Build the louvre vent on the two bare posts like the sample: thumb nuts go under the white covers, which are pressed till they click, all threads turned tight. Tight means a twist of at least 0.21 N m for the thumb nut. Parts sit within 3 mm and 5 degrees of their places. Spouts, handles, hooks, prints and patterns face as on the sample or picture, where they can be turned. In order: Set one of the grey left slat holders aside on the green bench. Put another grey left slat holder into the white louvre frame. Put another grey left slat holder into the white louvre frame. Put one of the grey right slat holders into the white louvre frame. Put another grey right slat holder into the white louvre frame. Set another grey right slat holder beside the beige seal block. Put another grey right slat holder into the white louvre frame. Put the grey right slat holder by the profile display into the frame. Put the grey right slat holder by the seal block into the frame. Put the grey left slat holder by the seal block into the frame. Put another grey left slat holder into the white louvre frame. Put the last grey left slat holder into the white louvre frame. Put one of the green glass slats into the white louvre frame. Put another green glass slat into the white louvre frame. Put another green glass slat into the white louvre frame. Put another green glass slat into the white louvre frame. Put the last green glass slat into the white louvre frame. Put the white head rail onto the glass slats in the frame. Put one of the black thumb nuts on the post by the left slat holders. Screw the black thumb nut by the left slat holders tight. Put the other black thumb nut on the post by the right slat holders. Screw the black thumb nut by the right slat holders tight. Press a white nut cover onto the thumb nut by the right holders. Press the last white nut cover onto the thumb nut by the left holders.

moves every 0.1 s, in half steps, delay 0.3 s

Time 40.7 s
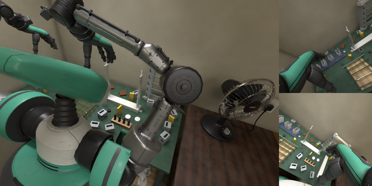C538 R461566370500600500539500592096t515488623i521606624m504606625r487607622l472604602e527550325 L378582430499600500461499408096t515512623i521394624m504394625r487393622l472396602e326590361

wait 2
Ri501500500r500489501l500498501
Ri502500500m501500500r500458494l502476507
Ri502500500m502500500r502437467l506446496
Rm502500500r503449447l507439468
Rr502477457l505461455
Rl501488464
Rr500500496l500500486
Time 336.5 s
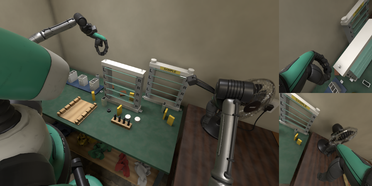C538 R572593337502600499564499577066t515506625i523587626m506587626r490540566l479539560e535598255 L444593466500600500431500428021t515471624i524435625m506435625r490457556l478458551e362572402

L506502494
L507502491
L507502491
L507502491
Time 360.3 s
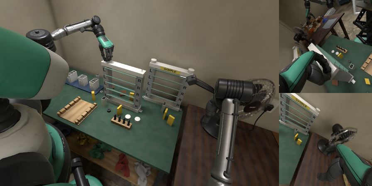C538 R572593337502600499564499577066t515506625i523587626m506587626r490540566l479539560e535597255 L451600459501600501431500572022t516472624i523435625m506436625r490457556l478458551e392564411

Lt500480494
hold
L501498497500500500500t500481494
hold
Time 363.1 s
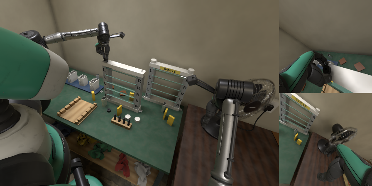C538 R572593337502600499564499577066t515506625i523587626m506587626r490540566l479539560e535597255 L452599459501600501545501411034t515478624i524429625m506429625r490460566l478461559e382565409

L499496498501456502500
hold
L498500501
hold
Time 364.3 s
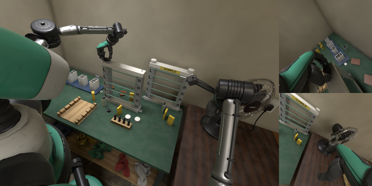C538 R572593337502600499564499577066t515506625i523587626m506587626r490540566l479539560e535598255 L452599459499600501588501453028t515475624i524431625m506432625r490460566l479461560e398553408

L497500499502602499500t503468486i498518495m499518493l500500497
L500498500502602499500t503466484i498518494m499518492r500500497
L500496500502602499500t503466484i498518494r500500497l501499497
L500496500502602499500t503467485m500517493r500500497
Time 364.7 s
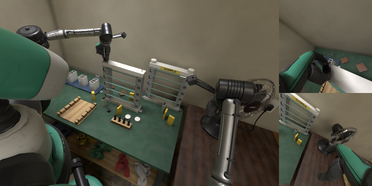C538 R572593337502600499564499577066t515506625i523587626m506587626r490540566l479539560e535597255 L452600459500600500539500408022t516470624i523433625m506433625r490460565l479461559e380562408

L502496499502602499500t503470487i498516495m501516494r500500497l501499498
L502496499502600499500t502473489i498515496m501514495r500499497l500500498
L502496499502602499500t502476491i498512496m500512495l500500498
L504496499502602499500t501480493i498510497m499510496r500499497l500500498
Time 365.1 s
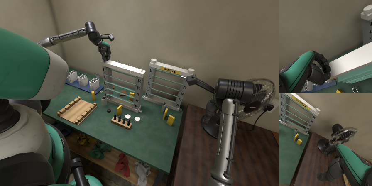C538 R572593337502600499564499577066t515506625i523587626m506587626r490540566l479539560e535598255 L451600459500600500465500406020t516469624i524434625m505435624r490460561l479460555e367576404

L504496499502602499500t501484495i498508498m500508497l500499498
L503496497502602499500t500486496i499506499m500507498r500499498
L501496497503602501500t500486496m501506498
L501496497503602501500t500486496r499499499l500499499e576442528
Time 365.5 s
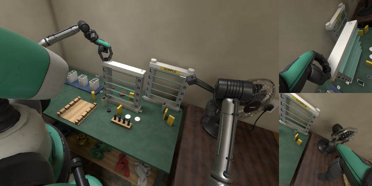C538 R571593337502600499564499577066t515506625i523587626m506587626r490540566l479539560e535598255 L451600459500600500411500455021t516471624i524434625m506435625r490459558l479460553e364579403

L501496497501604502500t500487496i499505498r499499499
L501496497501602502500
L503496497500590500500r500499500
L502496495500574500500t500483495i499507498m499507497
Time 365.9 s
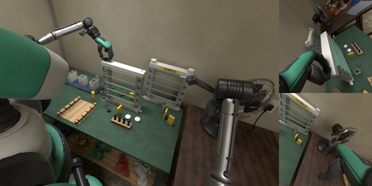C538 R572593337502600499564499577066t515506625i523587626m506587626r490540566l479539560e535597255 L451600459500600501404500528022t515472624i524434625m506435625r490458556l478459551e375570408

L502496495501546502500t500479493i499509497m499509496
Lt500478493
Lt500477492i499511497m500510496
hold
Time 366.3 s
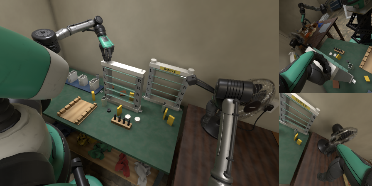C538 R572593337502600499564499577066t515506625i523587626m506587626r490540566l479539560e535597255 L451600459501600501440500580022t516471624i524434625m506435625r490457556l478458551e396563411

L501498497500500500500
hold
Lt499477492
hold
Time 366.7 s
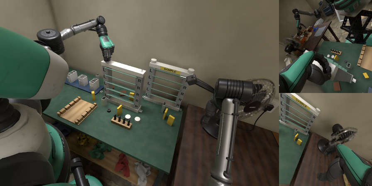C538 R572593337502600499564499577066t515506625i523587626m506587626r490540566l479539560e535597255 L451600459501600501446500584021t517471624i524435625m506436625r490457556l478458551e400563411

L501498497t499480494i498509498m500508497
L501496496499490504500t499492498i499504499m500504499
L502496495499474504500t500501500i500499500m500499500
L501496496499446503500
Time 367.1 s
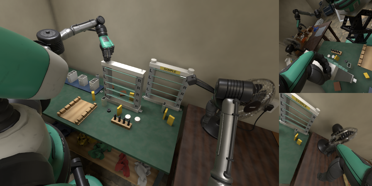C538 R572593337502600499564499577066t515506625i523587626m506587626r490540566l479539560e535597255 L451600459502600501446501584021t517471624i525435625m506436625r490457556l478458551e400563411

L499498496499418503500t501500500i500497500m500498500
L496498495496402501500t501500499i500497500m500497500
L498498494497398499500t501502499i500495500m500495500
L499500496498396501500t500503500i500497500m500495500r500501502l500501501
